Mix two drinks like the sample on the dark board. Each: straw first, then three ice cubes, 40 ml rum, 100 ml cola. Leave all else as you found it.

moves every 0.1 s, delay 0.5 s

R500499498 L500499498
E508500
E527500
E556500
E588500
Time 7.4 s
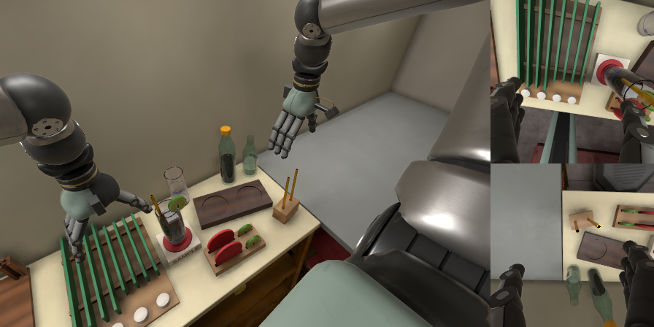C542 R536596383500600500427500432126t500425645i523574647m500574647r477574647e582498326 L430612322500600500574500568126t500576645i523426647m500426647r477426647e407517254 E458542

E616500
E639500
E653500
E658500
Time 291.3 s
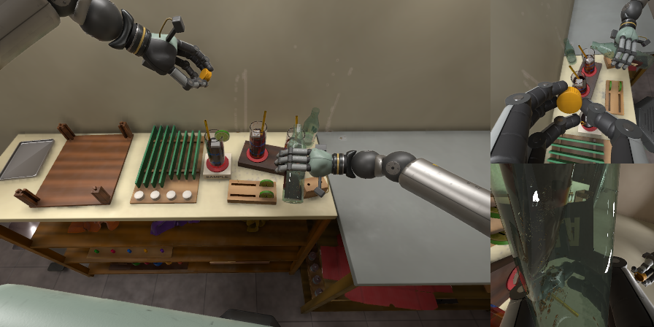C552 R528638359405525520470409471000t500493641i523499642m500505645r477499641e624590275 L474587387570567523508525404024t500518644i523485646m500475646r477506640e385552306 E508552

R501494499486500502500
R500492499487500501500
R500489499490500501500
R501488499491500501500
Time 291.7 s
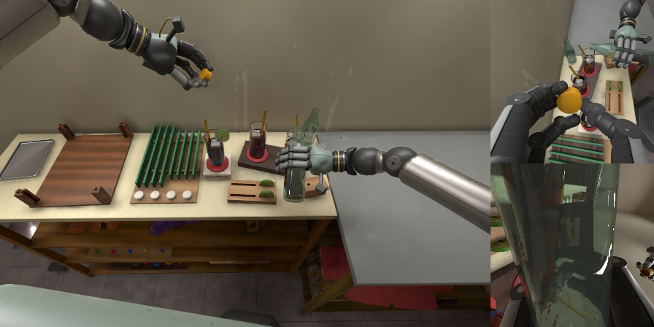C552 R528636359405526516472405488000t500493641i523499642m500505645r477499641e624590277 L474587387570567523508525404024t500518644i523485646m500475646r477506640e385552306 E508552

R501489499491500501500
R500492500493500500500
R500495500496500500500
R500500498502500500500
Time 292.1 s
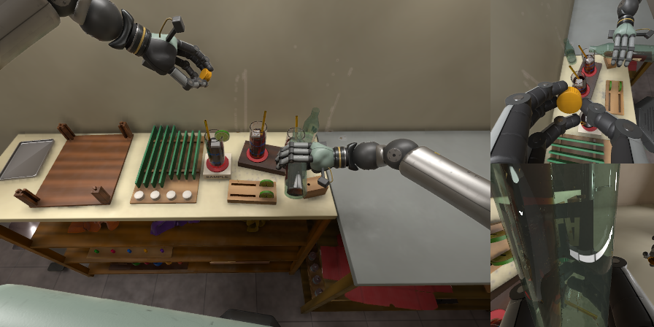C552 R528634359404526512474404505000t500493641i523499642m500505645r477499641e623589279 L474587387570567523508525404024t500518644i523485646m500475646r477506640e385552306 E508552

R500506497508500499500
R500512497513500497500
R500515497516499497500
R501511497516500497500
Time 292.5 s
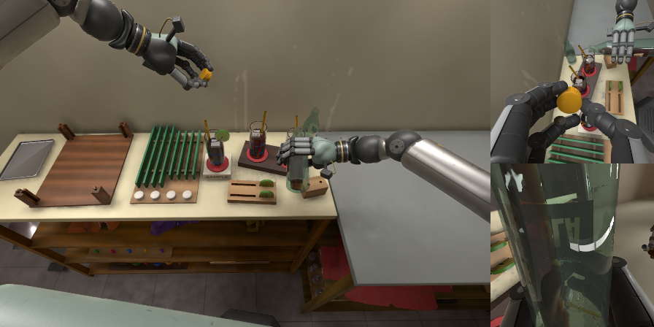C552 R528631359404526509475404516000t500493641i523499642m500505645r477499641e622588280 L474587387570567523508525404024t500518644i523485646m500475646r477506640e385552306 E508552

R500503498515500498500
R500495498513500498500
R500493497509500498500e504496497
R501494497505500499500e503496499
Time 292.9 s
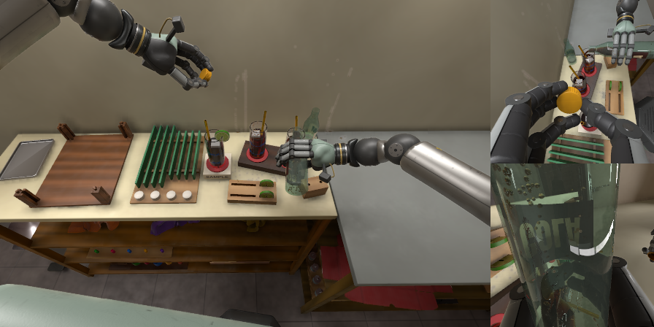C552 R528634359404526512474404503000t500493641i523499642m500505645r477499641e623590279 L474587387570567523508525404024t500518644i523485646m500475646r477506640e385552306 E508552

Re500498502
hold
R500498499
hold
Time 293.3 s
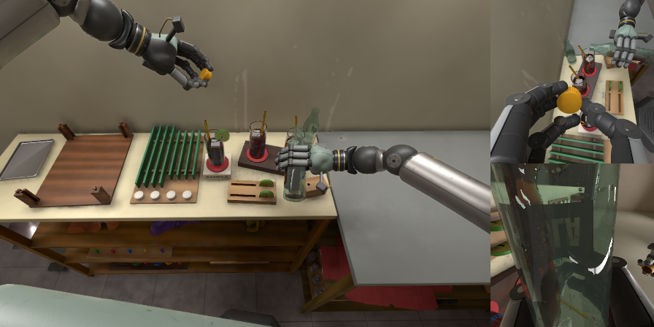C552 R528636359405526517471406483000t500493641i523499642m500505645r477499641e625590276 L473587387570567523508525404024t500518644i523485646m500475646r477506640e385552306 E508552

hold
hold
hold
hold
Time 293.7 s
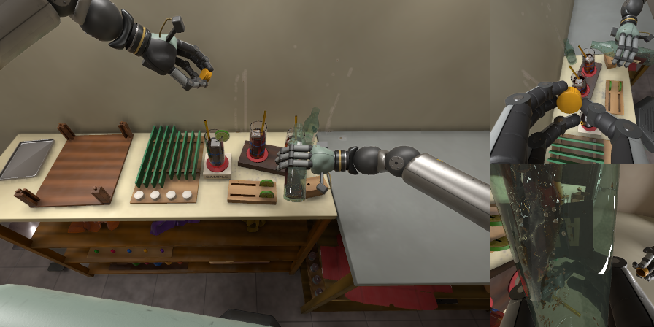C552 R528635358405525518471406480000t500493641i523499642m500505645r477499641e625589276 L474587387570567523508525404024t500518644i523485646m500475646r477506640e385552306 E508552

hold
hold
R500494502506502495500 L506496488
R500489506512503490500 L512492476
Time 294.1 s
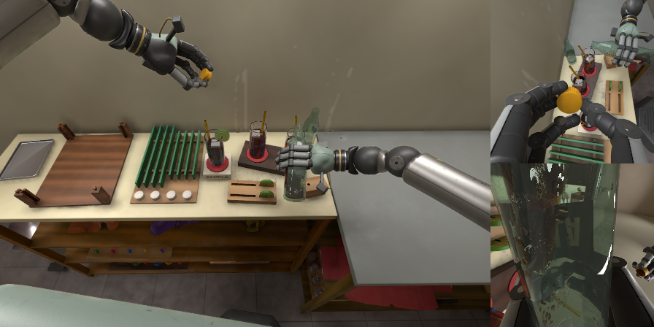C552 R528635358405525518471406480000t500493641i523499642m500505645r477499641e625589276 L474587387570567523508525404024t500518644i523485646m500475646r477506640e385552306 E508552

R500484508518504485500 L519487463
R500483509522506481500 L524484453
R500483508524507480500 L526484449e494496492
R500484508525507479500 L526484450e494494496
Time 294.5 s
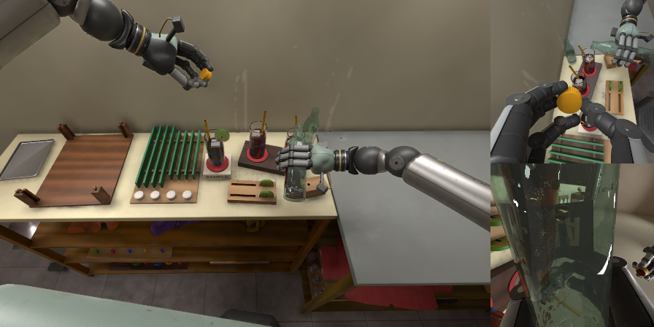C552 R528635358405526519471407479000t500493641i523499642m500505645r477499641e626589275 L474587387570567523508525404024t500518644i523485646m500475646r477506640e384552306 E508552

R500486508525506479500 L521487461
R499486508525506479500 L515491473t500476488m500521493
R499488508524507480500 L507496486
R499488507525507480500e498502502
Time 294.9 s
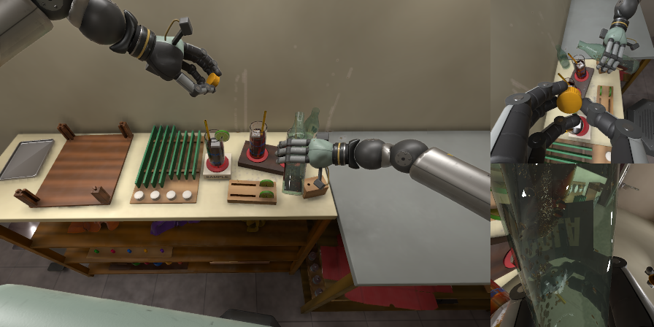C552 R528629363415539535449426457000t500493641i523499642m500505645r477499641e630583274 L483582371570567524508525404024t500518644i523485646m500475646r477506640e380551302 E508552

R499488506525507479500e496505503
R499488507525507479500e492511504 L500499499
R498489507525506480500e489515505
R498489507525506480500e486518507
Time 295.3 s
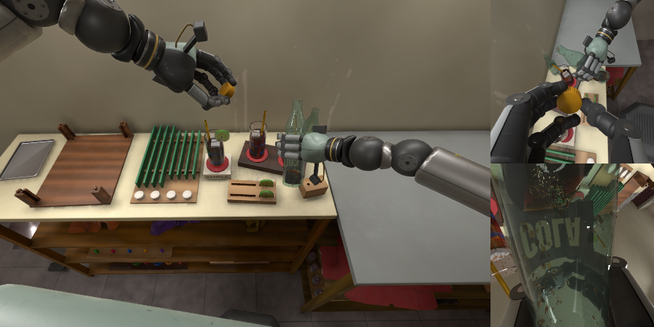C552 R528624368432544559427464442000t500493641i523499642m500505645r477499641e631581273 L491577356570567524508526404024t500518644i523485646m500475646r477506640e380550301 E508552

R499488508525507480500e483520509
R500489509525507480500e479522511
R500488509525507479500e475522513
R500486510524507480500e474519514
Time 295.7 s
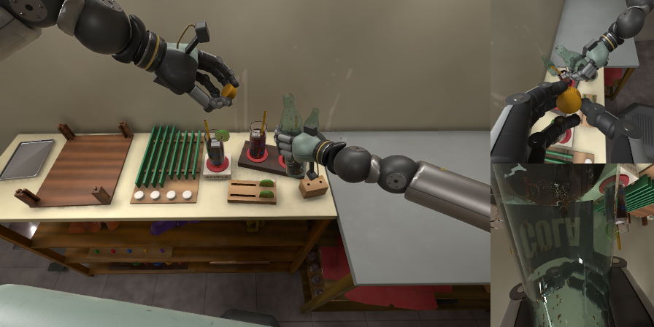C552 R528619372451535580417510445000t500493641i523499642m500505645r477499641e628585274 L491577356570567523508525404024t500517644i523485646m500475646r477506640e380550301 E508552

R499487509520505484500
R499489507515504488500
R500492504509502494500
hold
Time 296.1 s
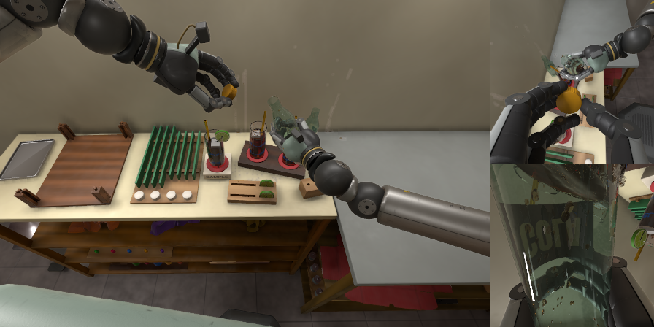C552 R528614376467514593422552464000t500493641i523499642m500505645r477499641e620594278 L491577356570567523508525404024t500517644i523485646m500475646r477506640e380550301 E508552

hold
hold
hold
hold
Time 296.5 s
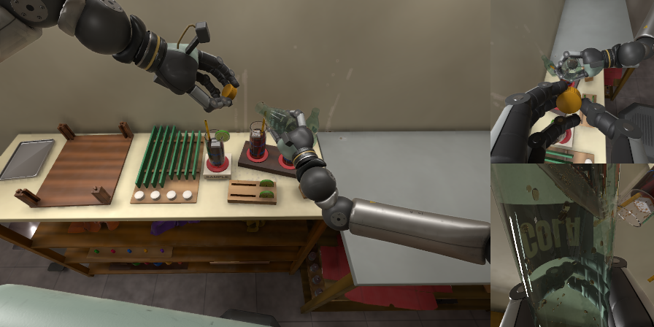C552 R528609380475495597434574487000t500493641i523499642m500505645r477499641e614598282 L491577356571567523508525404024t500517644i523485646m500475646r477506640e380550301 E508552

hold
hold
hold
hold
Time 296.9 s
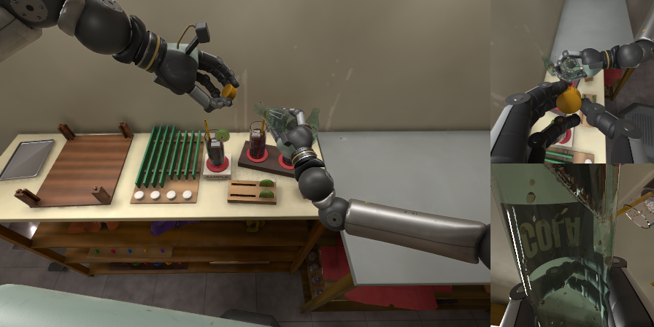C552 R528609381475493597434574488000t500493641i523499642m500505645r477499641e613598282 L491577356571567523508525404024t500517644i523485646m500475646r477506640e380550301 E508552

hold
hold
hold
hold
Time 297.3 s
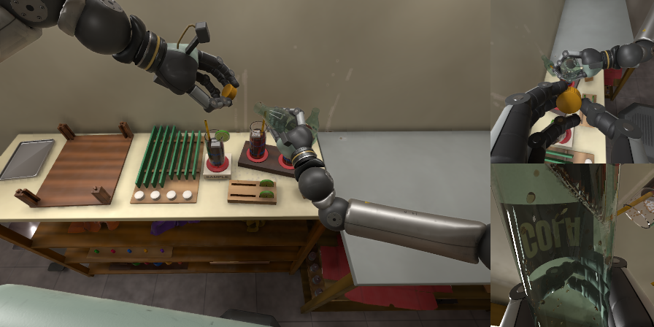C552 R528609381475493597434574488000t500493641i523499642m500505645r477499641e613598282 L491577356571567523508525404024t500517644i523485646m500475646r477506640e380550301 E508552

hold
hold
hold
hold
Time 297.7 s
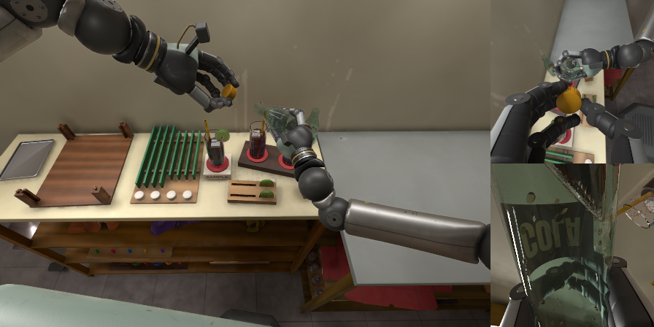C552 R528609381475493597434574488000t500493641i523499642m500505645r477499641e613598282 L491577356571567523508525404024t500517644i523485646m500475646r477506640e380550301 E508552

hold
hold
hold
hold
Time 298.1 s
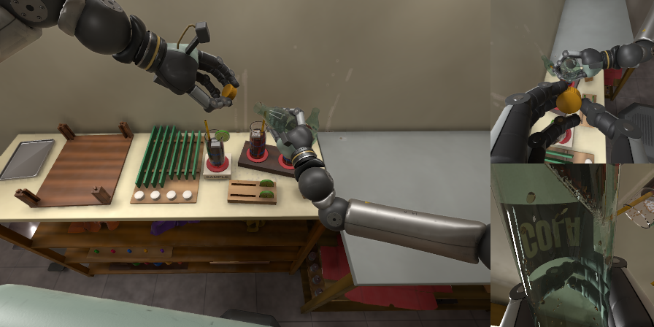C552 R528609381475493597434574488000t500493641i523499642m500505645r477499641e613598282 L491577356571567523508525404024t500517644i523485646m500475646r477506640e380550301 E508552

hold
L502500499
L509506501501500500500
L517513503
